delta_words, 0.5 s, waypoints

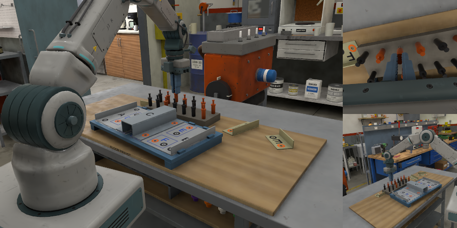R 4 295 1059, -1 100 0, 69 0 -72, 8. Camera 1254, -2 35 94, 100 5 0

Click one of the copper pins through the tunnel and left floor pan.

R left 11 up 82 near 21 tipaway 0 close 8
